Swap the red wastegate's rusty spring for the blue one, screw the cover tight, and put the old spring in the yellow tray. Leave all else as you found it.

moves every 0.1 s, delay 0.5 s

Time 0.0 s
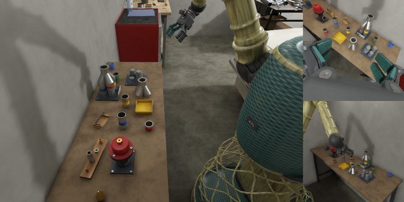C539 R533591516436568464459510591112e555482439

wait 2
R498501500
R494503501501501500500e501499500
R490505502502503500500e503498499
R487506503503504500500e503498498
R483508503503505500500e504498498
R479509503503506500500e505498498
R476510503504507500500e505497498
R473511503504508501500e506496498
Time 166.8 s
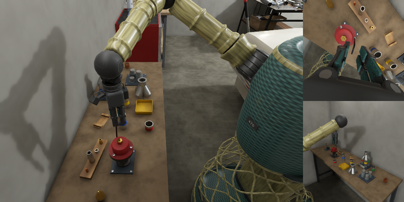C539 R469620373496600499465500594024e518532481

hold
hold
R500499500500500500482
hold
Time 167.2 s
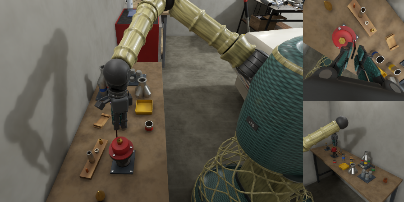C539 R469626374492600497465500594018e517534481

hold
hold
hold
hold
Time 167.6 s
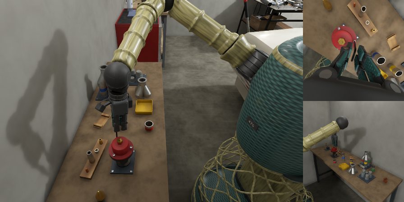C539 R469627373492600497465500594018e517534481

R497499498502500495500
R494499496503502492500
R495500495502513494500
R499500495501527498500e499494489
R500501495500540501500e502488489
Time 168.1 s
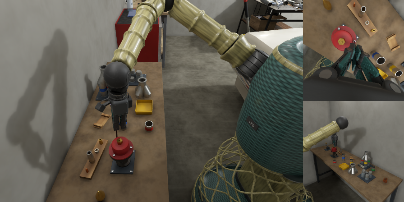C539 R469627374492600496465500594004e517534481

R500501494500549501500e504483486
R498501493500553500500e506480483
R497501494500554501500e507480481
R496501495500554501500e507480480
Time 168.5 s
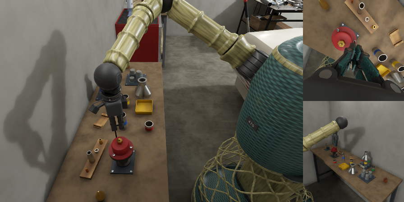C539 R467627372500600500485500599004e515533475

R495501495500555501500e507479479
R494501496500556501500e508478477
R494501498501557501500e510477475
R493502500501558501500e511477474
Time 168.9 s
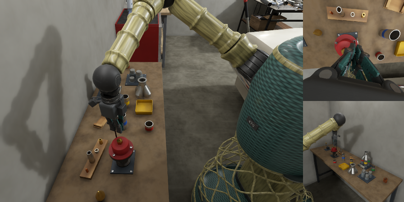C539 R466627369500600500558500582004e517525468

R493502501501559501500e512477472
R493502503501559500500e514477471
R494502504501558500500e515478469
R496502505502558500500e515478468
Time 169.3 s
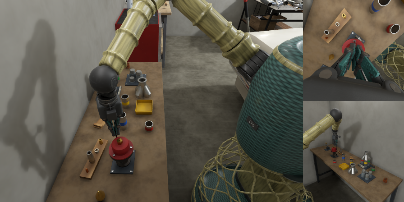C539 R464627368500600500598500522004e519518462

R497502507502558501500e516478466
R499502507501558500500e518479465
R500502508501559500500e519481463
R502502508502559500500e519482461
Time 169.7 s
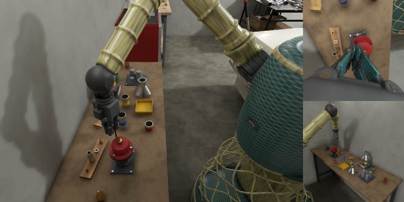C539 R461627369501600499571499430004e526507448

R503502507502558500500e520484459
R505502506502558500500e521486455
R506502505502558500500e522488453
R506502504502552500500e520491456
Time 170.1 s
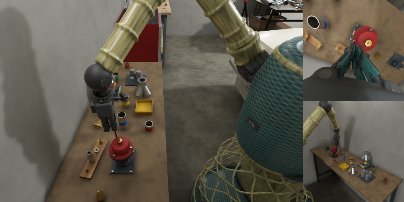C539 R460627372500600499491499400004e534498434

R505502503502540500500e516495464
R504500502502525500500e512496475
R502496501502511500500e508497487
R500494500502496500500
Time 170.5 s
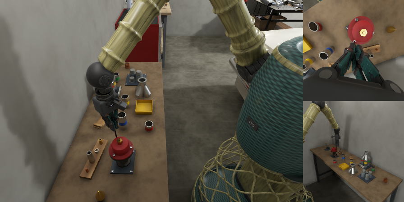C539 R461627374501600498417499444004e542491418

R499495500501482500500
R497499498500467500500
R495501496500454499500
R495501495500446499500e478510542
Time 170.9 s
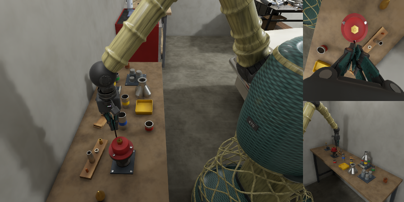C539 R463626375500600499402500482004e547489408

R496499494499444499500
R497499494499444500500
R499500493499444500500
R500500492499444499500e481519536
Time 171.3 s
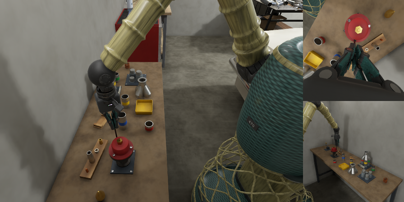C539 R461625374500600500420500440004e543491416

R501499493500445499500e481521535
R503500494500444500500e482521533
R504500494499444500500
R506500494499443499500
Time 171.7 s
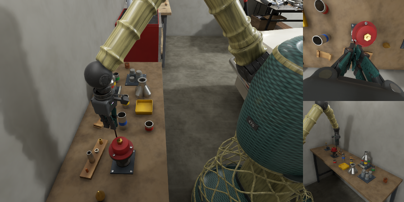C539 R460625372500600500493500400004e534497433

R506500496500444499500e486522527
R507500498500444500500e487522526
R507500499499443500500e488522526
R507499500499444500500e489522524
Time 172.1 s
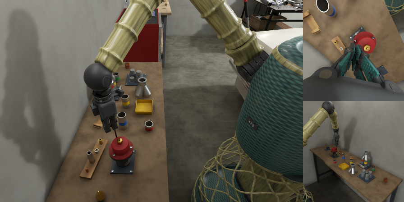C539 R461625369500600500570500428004e527506448

R507500501500444499500e490523523
R506500503500444499500e491522521
R505500504500445500500e492521521
R504500505500447500500e493521520
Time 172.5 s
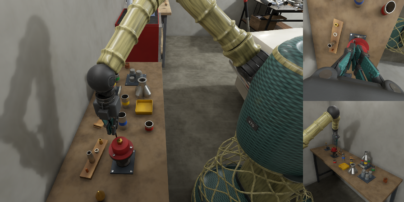C539 R464625368500600500600500506004e521515459

R503500505500446500500e494521518
R502500505500446499500e494520517
R501499506500447500500e495519516
R499500506500450500500e495518514
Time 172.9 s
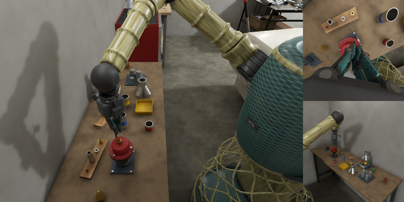C539 R466625369500600500563500578004e517524469

R498500505500454500500e496517511
R498500504500461500500e497513508
R499500502500473500500e497510505
R499499501500484500500
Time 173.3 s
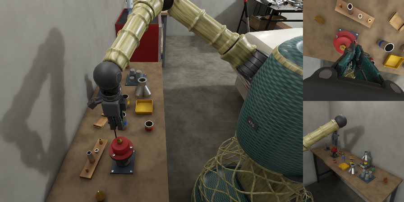C539 R467625372500600500487500599004e515533476

R499499500500493500500
hold
hold
R501501499501500499500
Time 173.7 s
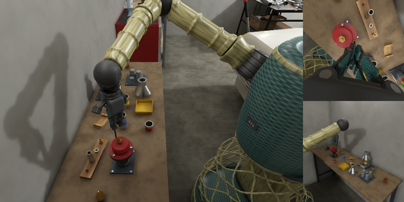C539 R466625374500600500436500576004e514539480

R502503499
R501505500
R501505500
R500503500
R500502499
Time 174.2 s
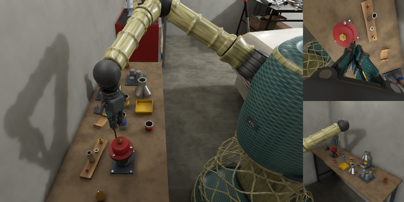C539 R466625374500600500431500572004e513539480

hold
hold
R502501498500513500500
R502501497500528500500
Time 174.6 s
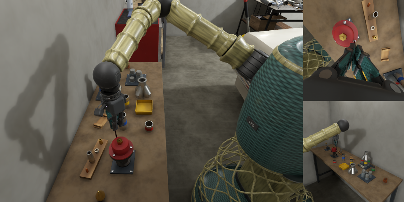C539 R466627374500600500431500572004e513540480

R503501495500539501500e503489493
R502501494500547501500e503487491
R501501493499551500500e504484488
R500501493499552500500e505483486
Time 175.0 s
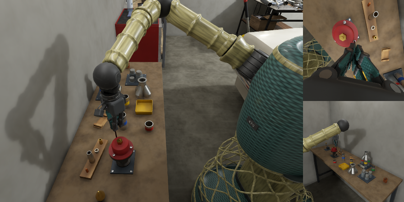C539 R466627374501600501433500574004e513539479

R499501493500553501500e505481483
R497501494500554501500e505481482
R496502494500555500500e506480481
R495502495500556501500e507480480
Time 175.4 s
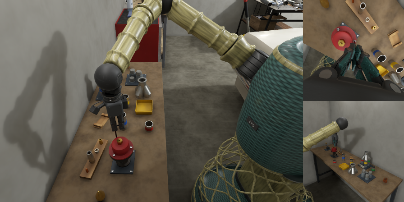C539 R467627372500600500488500599004e515533475

R494502497500556501500
R493502498500557500500
R493502500501558500500e510478475
R494502501501558501500e511478474
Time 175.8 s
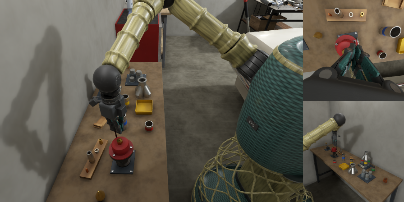C539 R466627369500600500564500577004e517524467

R494502503501558501500e513477473
R494502505501558500500e514477471
R495502506501558500500e515478469
R497502507502558500500e516478467
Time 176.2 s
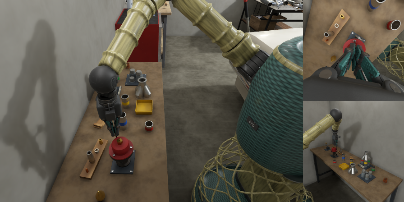C539 R463627368501600499600499503004e521515458

R499503507502558500500e517479465
R501503508502558500500e518480463
R502503508501559500500e519481461
R503503507501558499500e519483460
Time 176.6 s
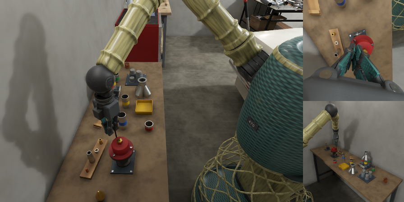C539 R461627369500600498566499425004e527505447

R505503507502558499500e520485457
R506503506502558500500e521487454
R507503504502553500500e520490456
R506503503502542500500e516494462
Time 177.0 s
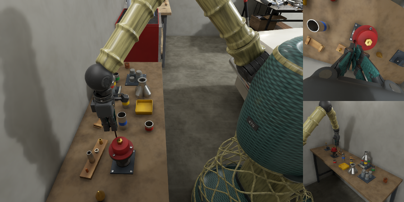C539 R460627372499600499484499401004e535497433

R504501502502528500500e512496471
R502497501503514500500e508497482
R501494501503499500500
R499495500501484500500
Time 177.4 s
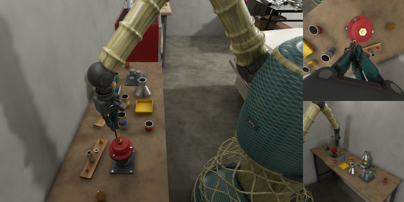C539 R462627375500600498414499449004e543491416

R498498499500470499500
R495500497500457499500
R494500495500448500500
R496500494499444500500e479513542
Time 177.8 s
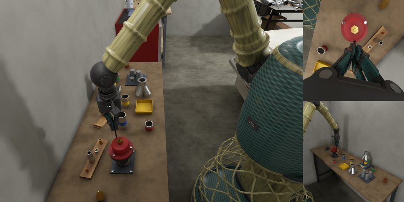C539 R463626375500600500402500482004e547489410

R498500494499443499500e478516544
R497500494499443499500e479518540
R499500492499444500500e481519536
R501499491500444500500e482520534
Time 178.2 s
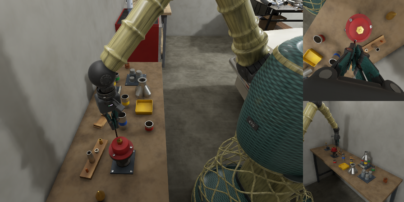C539 R461626374500600501423500436004e541492421

R503499493500444500500e482521532
R504500494499445500500e483522530
R505501495499444499500e484523529
R506500496500443499500e485524527
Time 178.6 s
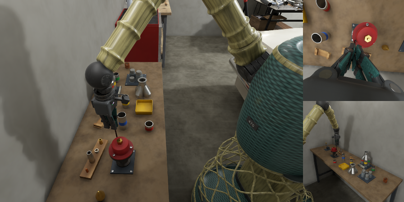C539 R460626372500600500498500400004e532499438

R506499496500444500500e487523525
R507500498500444500500e488523524
R507500500499443500500e488523524
R507500501499443499500e490522523
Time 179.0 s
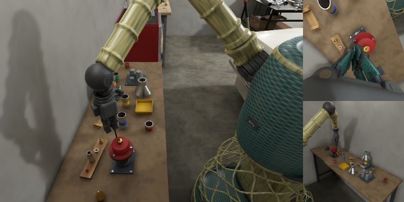C539 R461626369499600499574500433004e525508452

R507500502500444499500e491522520
R506500503500446500500e492522519
R505500504500446500500e493521518
R503500506500446500500e493520517
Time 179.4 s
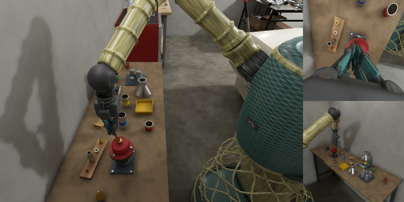C539 R464626368500600499599500511004e520518462

R502500507500446500500e494519516
R501500506500447499500e495519514
R500500505500449499500e495518512
R498500505500454500500e496516511
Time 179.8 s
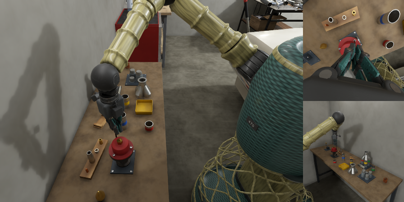C539 R466626369500600499558500581004e516528471

R498500504500460500500e497513508
R499500503500470500500e497510505
R499499501500481500500
R500500500500491500500
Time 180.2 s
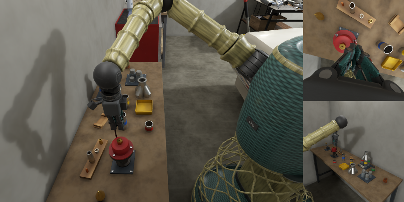C539 R467626372501600500491500600004e515534476

hold
hold
R500500500501500500500
R500501500
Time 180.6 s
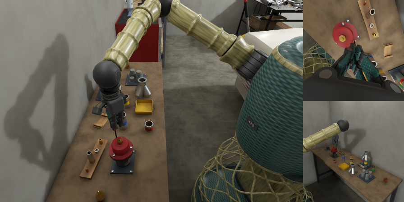C539 R466626374501600500434500575004e513540480

R500504500
R500506500
hold
hold
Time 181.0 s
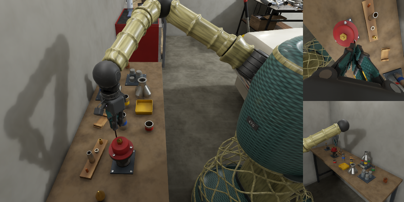C539 R466626374501600500431500572004e513540480

hold
R501500498500514500500
R502501497500529500500e501494494
R503501495500540501500
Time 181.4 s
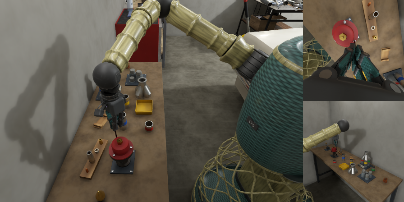C539 R466628374501600501430500572004e512541480

R502501494500547501500e504485490
R501501493500551501500e504484488
R500501493500553501500e504483487
R499501493500553501500e505481485
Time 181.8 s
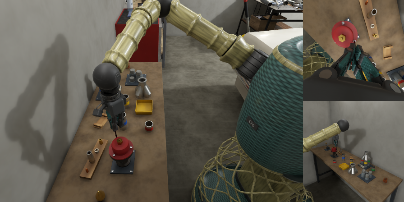C539 R467628374501600501447500585004e513539479

R497501494500554501500e506481484
R496501494500554501500e506481482
R495501495500554501500e507480481
R494501497500555501500e508478479
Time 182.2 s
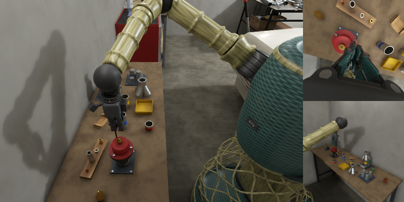C539 R467628371501600500519499598004e515532473

R494501498500556501500e509479479
R493502499501556500500e509478477
R493502501501557500500e511477474
R494502502501558501500e513476474
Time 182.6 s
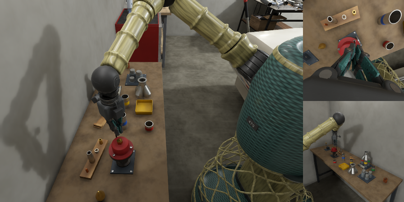C539 R465628368501600500585500553004e517524466

R495502504501559501500e514476472
R495502506501559500500e515477470
R496502507501558499500e516478468
R498502507502559500500e517478465
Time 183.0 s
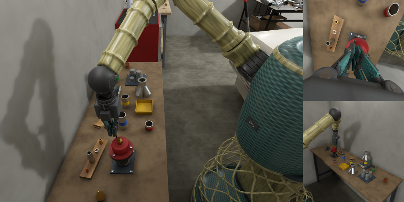C539 R462627368501600499596499471004e521514457

R501502507502558500500
R502502507502558500500
R503502507501559500500e520481459
R505503507501559500500e520484458
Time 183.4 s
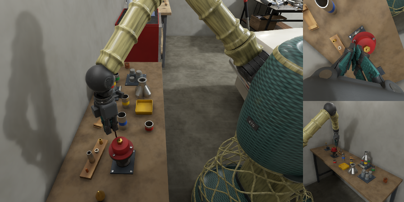C539 R460627370500600498538498407004e528504445

R506503506502559500500e521486455
R507503504502556500500
R506502503502545500500
R505501502502532500500
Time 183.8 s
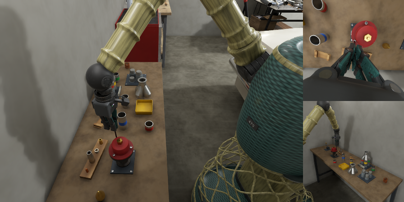C539 R460627373499600499462499407004e534497434

R502498501503517500500
R501494500503502500500
R499494500502487500500
R498497499501473500500e491502520
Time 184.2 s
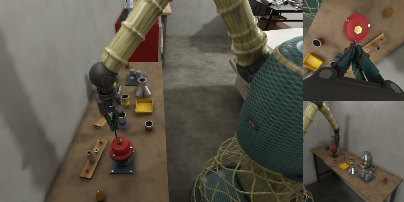C539 R463627375499600499404499473004e544490414

R496500497500459499500
R494501496499448499500
R495500495499445500500e479512543
R497499494499444500500e479515542
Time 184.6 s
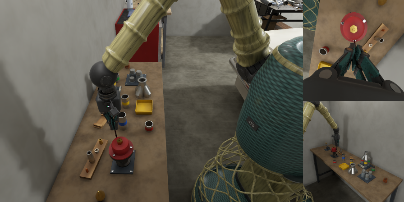C539 R463626375499600501402499480004e547489410

R498499493499444500500e480517540
R499500493500444500500e480520537
R500500492500444500500e480521535
R501500493500444499500e481522533
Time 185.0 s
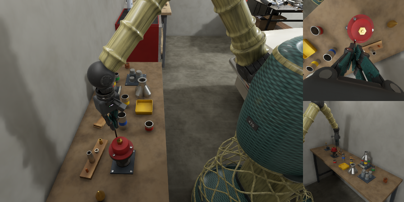C539 R461626374499600501439500421004e539493426

R503500493499444499500e482523532
R505500494499444499500e484524530
R506500495499443500500e485524528
R506499496500443500500e486524526
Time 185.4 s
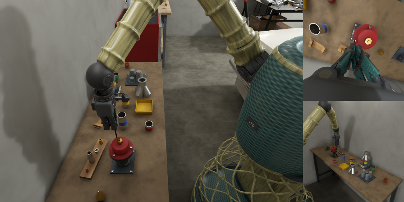C539 R460626371498600500519500402004e531501442

R507500498500444500500e487524524
R507500499500444500500e488524523
R507500501500443499500e489523522
R507500502500444499500e491522519
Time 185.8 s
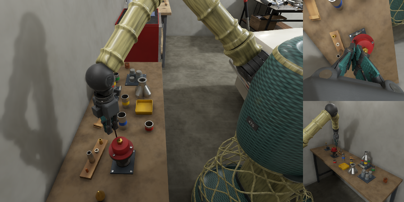C539 R462626368499600498587500450004e524511455

R506500503500445499500e492522519
R505500504500446500500e493520517
R503500505499447500500e494519516
R503500506500447500500e494519515
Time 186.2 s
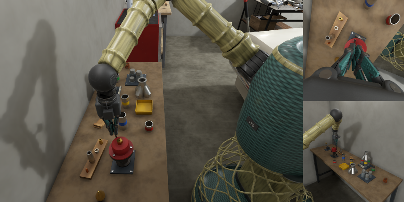C539 R465626368501600499595500532004e518521465

R502500506500446500500e494519513
R500500506500447499500e495518512
R499500505500451499500e495518510
R498500504500458500500e496514508
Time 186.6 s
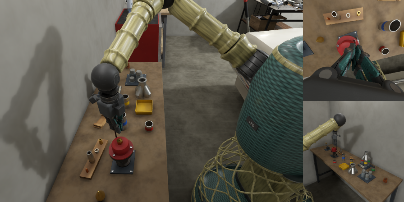C539 R467626370501600499541500591004e515530473

R498500503500469500500e498508505
R500500501500481500500
R500500500500491500500
R500499500500497500500
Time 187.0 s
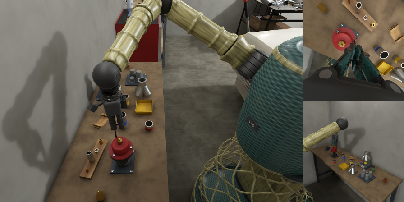C539 R467626373502600500464500593004e513538478

hold
hold
R501501499501500500500
R501502499
